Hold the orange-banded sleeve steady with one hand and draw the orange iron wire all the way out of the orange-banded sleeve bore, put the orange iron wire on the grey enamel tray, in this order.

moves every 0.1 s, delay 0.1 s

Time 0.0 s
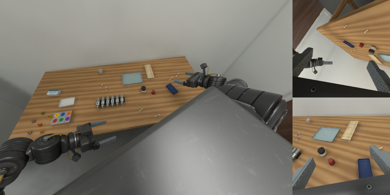C557 R558623371441546566576505565110e615621275 L456625283573553544436529571110e372611207

hold
B500500497
B502500488
B504500474
R501500500 B505500461
B506500450
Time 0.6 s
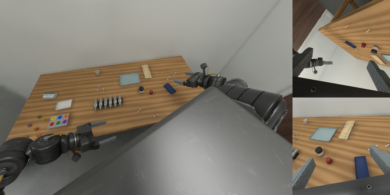C557 R559622371441546566576504565110e615621277 L456625283573553544436529571110e372611205

R502500500 L501500501 B508500440
B510499431
B510499425
R500501500 B510499423
L501500500 B511499421
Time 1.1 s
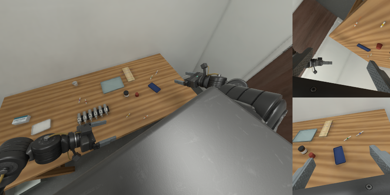C557 R559623371441546566576504565110e615621277 L456625283573553544436529571110e373611203

R501500499 B511499419
B510499423
B510499428
B509499434
B508500442
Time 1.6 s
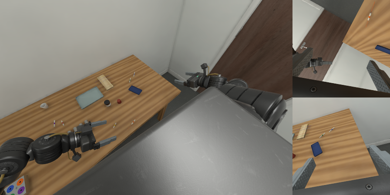C557 R559623371441546566576505565110e614621277 L456625283573553544436529571110e373611203

R499499500 B507500452
B505500464
B503500476
R499500500 L499499499 B501500489
R498500500 L499499498
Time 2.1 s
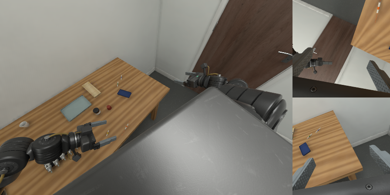C557 R559623371441546566576505565110e615621275 L456625283573553544436529571110e372611206

hold
hold
hold
R496501500499500501500 L500502500497498499500
R491502500498501501500 L500504500494495497500
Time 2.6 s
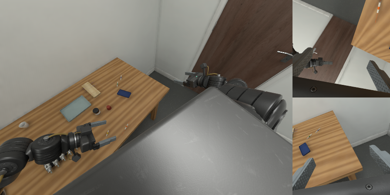C557 R558623371441546566576505565110e615621275 L456625282573553544436529571110e372610207

R483504500496502502500 L501508501488491494500
R476506500494503503500 L501512501483488492500
R467508500491504504500 L501515501478484491500
R460511499488505505500 L501517501476482490500
R457513496486505505500 L501517502476480490500
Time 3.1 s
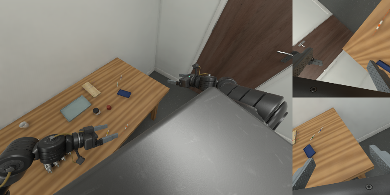C557 R546626371442550564579516560110e612623281 L457630283570556543429554545110e373612207

R455514493485505504500e500492538 L501517501475479490500
R455514489484505503500e505483546 L500517501475479492500
R455515486482505502500e506476557 L500517502475478492500
R458516482482505501500e502469564 L500517502476478493500
R461517479481505500500e493467569 L500517502477478493500
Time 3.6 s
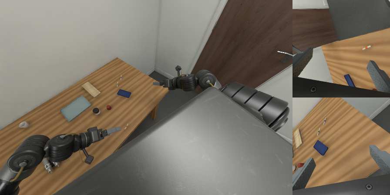C557 R523633366444564553582536544110e611619302 L457639284564564543434574488110e376615210

R464517475481505499500 L500517501478478494500
R466517473481506498487 L500517501478477495487
R470515473482506497500e457480559 L500516502480478496500
R473514474483505497500e460471556 L500514502483479496500e503499514
R476514474483505496486e460466551 L500513501484479497488e498494515
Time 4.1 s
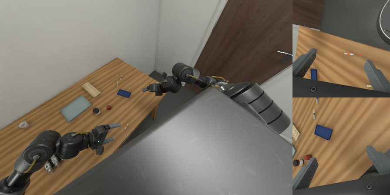C557 R505642353451579536587544522097e597608334 L457648285555574540456566439097e379617215

R476515471482505495500e455468546 L500514501483478497500e499495517
R475515469482506495487e450473538 L500514501483476497487e501495519
R474518466481507494500e445480530 L500516501482474496500e501493522
R474519463480508492487e443484523 L500516502482472496488e499489526
R473519462480508491500e443486518 L499517502483471497500e499485530
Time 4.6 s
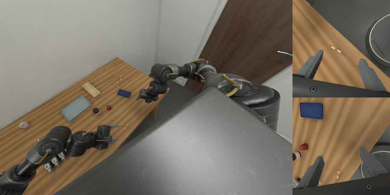C557 R492651337461591515592539498065e574594355 L457656285543582537494544410065e379614224

R473519462481509491488e445486513 L499517502484470498487e503488530
R474521462481509491500e447487508 L500517502484469497500e505488531
R474521463482509490487e449488504 L501517502485468497487e508488532
R473522465483509490500e449490500 L500517503486468498500e509487532
R473523467484510490500e453500493 L500517502487468498500e511487532
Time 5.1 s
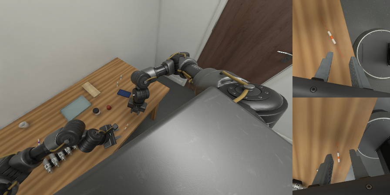C557 R479661318478597489594518473034e545587361 L457665287528590533546518413034e380608239

R473525471487509491500e460512487 L499517502488467498500e511486532
R474526475490507493500e466519483 L500516502490467498500e513487531
R477525480494504496500 L500515503492469498500e514488527
R483522484497502498500 L501514503493473498500e514496518
R489516490 L501514503495483499500e511504507
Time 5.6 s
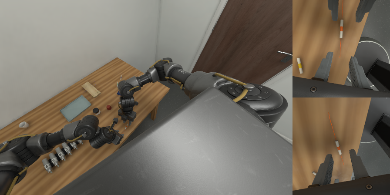C557 R466674305488596473591500460034e525592354 L457673288514595528586502450034e386601254

R493511494 L502516502
R496506498 L501512502500498500500
R499502499
L500500500500500500500
hold
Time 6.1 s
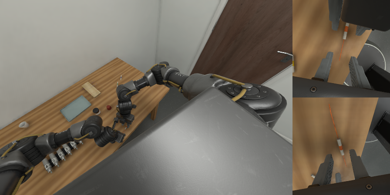C557 R463679303488596473591500459034e522596351 L457679289512596527591500460034e389604255

hold
hold
R500502499 L501502501
R500505499 L501505502
R500508499 L501508503
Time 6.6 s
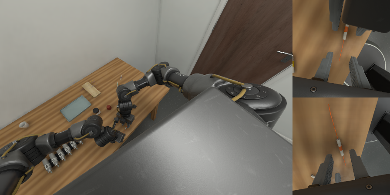C557 R463679303488596473591500459034e522596351 L457679289512596527591500459034e389604255

R499509499 L501509503
R499509498 L501509503
R499508498 L502508502
R500506498 L501506502
R500504499 L501504501
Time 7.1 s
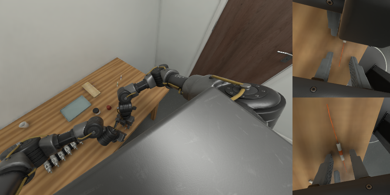C557 R463684302488596473591500459034e521598349 L458684291512596526591500459034e391607254

L500502501
hold
hold
R500500500500500500466 L500500500
hold
R500501499 L500501500
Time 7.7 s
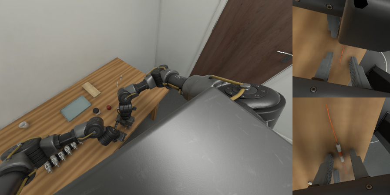C557 R463684302488596473591500459034e521599349 L458684291512596527591500459034e391607253

hold
hold
hold
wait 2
R500498500
R500497500 L500500500500500500466
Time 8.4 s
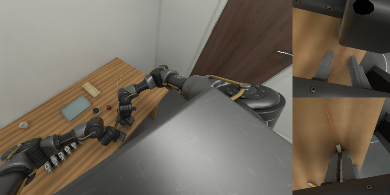C557 R463685301488596473591500459006e521599349 L458685291512596527591500459034e391608253

R500497501
hold
hold
hold
R500500499
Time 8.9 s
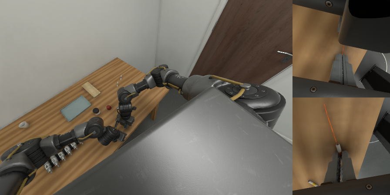C557 R463684302488596473591500459006e521599349 L458685291512596527591500459000e391608253

L500499499
L499499497
L497500493
L494501487
L492500482
L491500479
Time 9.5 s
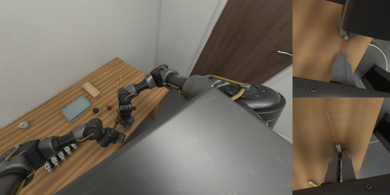C557 R463684301488596473591500459006e521599349 L457685288512596527591500459000e389608251

L490500478
L490500477e487499484
L490500478e487498484
L490500478
L490500477
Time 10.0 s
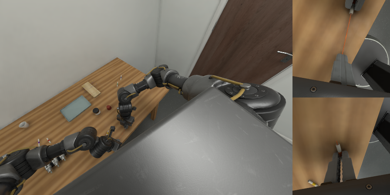C557 R463684301488596473591500459006e521599349 L452684277512596527591500459000e383608243

L490500478
L490500478
L490499478
L490497479
L492492483
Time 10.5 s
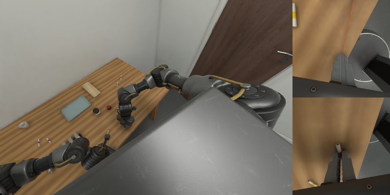C557 R463684301488596473591500459006e521599349 L447684266512596527591500459000e376608231

L495486489
L498486495
L499490498
L500495499
hold
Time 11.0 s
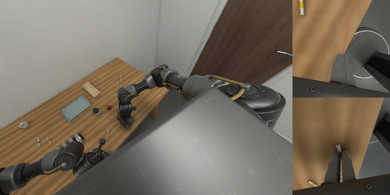C557 R463684301488596473591500459006e521599349 L444679260512596527591500459000e373605229

L500500500
hold
hold
hold
hold
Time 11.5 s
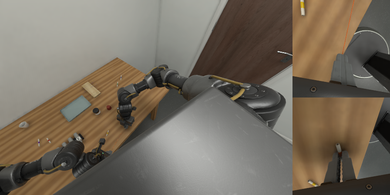C557 R463684301488596473591500459006e521599349 L444679260512596526591500459000e373605230

L501500500
hold
hold
hold
R500502500 L496495503
R500503500500500500528 L491490507
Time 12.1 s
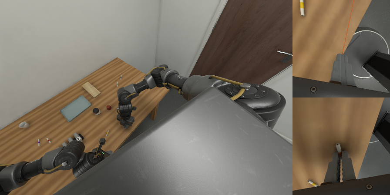C557 R463684301488596473591500459006e521599349 L445679260512596526591500459000e373605231

L482483514500498500500e488477510
L474478520500495500500e484469510
L466475526500494500500
L461476529499493500500
R501496501 L457481532499493500500
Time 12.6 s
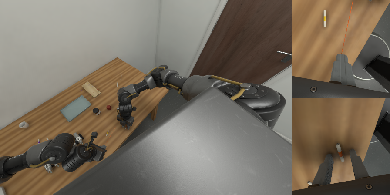C557 R463685301488596473591500459034e521599349 L434669268510596527593500464000e367593234

R501490503 L455487534499493500500
R502482506 L454494535500493500500
R505476508500502500500 L454498535500493500500
R508470513500507500500 L454500535500493501500e494487497
R510468519500513500500 L454499535500492501500e497488503
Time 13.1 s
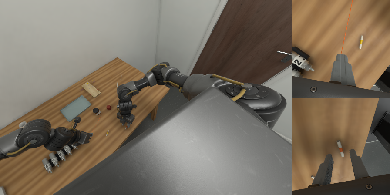C557 R464678304488596473591500458034e523595352 L411664286507596527597499476000e360582229

R514469525500516500500 L455499535500492500500e499490506
R519473530500518500500 L454500535500493500500
R522478533500518500500 L454500535500493501500
R524484535500518500500 L454500535500493501500
R524488535499517500500 L455501535500493500500
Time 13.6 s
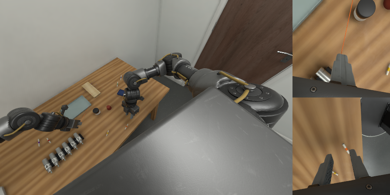C557 R472663317481596478576500435034e538587360 L387664303503596527599500489000e360577232

R523492534499516500500 L455504534500492500500
R520494530500514500500 L456510534500492501500e514499528
R516496524500511500500 L458517532500493501500
R511497516500508500500 L465525527500495501500
R507498510500505500500 L473530521
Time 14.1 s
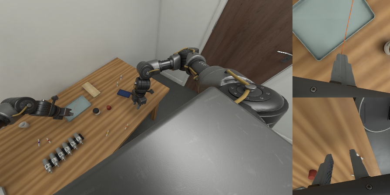C557 R482659333475596484556500417034e556582363 L363668321500596527600499502000e366577246

R503499504 L483526513500499501500
L491518507
L496510502
hold
hold
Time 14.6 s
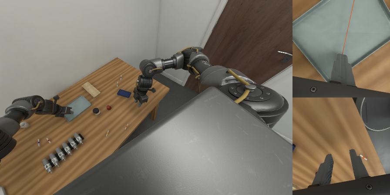C557 R484658336475596485552500415034e559581363 L355678327499596527600500504000e377583258

R500500500
L501501500
L501504500
R500500500500501500500 L500507500
L500509500
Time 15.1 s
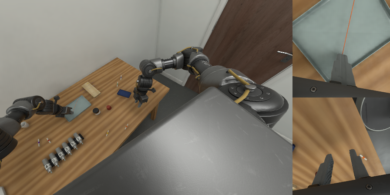C557 R484658336475596485552500415034e559581363 L355679327499596527600500504000e378583258

L501510500
L500509499
L500506499500500500518
L500503500
hold
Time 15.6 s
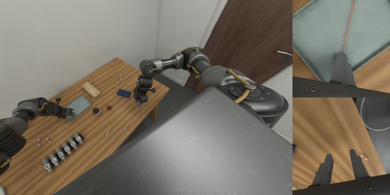C557 R484658336475596485551500414034e559581363 L355683327499596527600500504000e381586260

hold
R500500500
hold
hold
L500494498
L500486496
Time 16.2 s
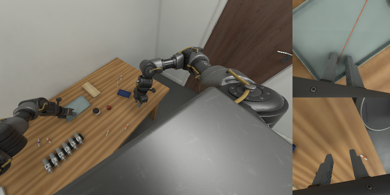C557 R484658336475596485551500414034e559581363 L355683327499596527600500504018e381587261

L499473492
L500463487500500500518
L500457480e466473466
L502456475500500500537e468472463
L502461470
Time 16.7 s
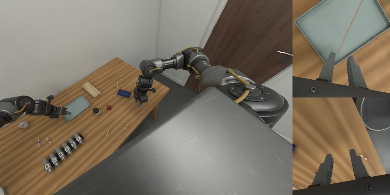C557 R484659336475596485551500414034e559581363 L355667321498596527600501505032e368578248

L502468468500500499500
L501479473
L500488482
L501495492
hold
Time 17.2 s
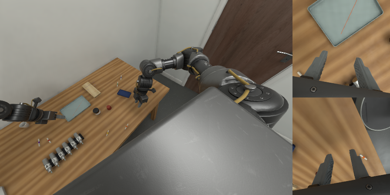C557 R484659336475596485551500414034e559581363 L356655308498596527600500505055e358570232

L501500500
hold
hold
hold
hold
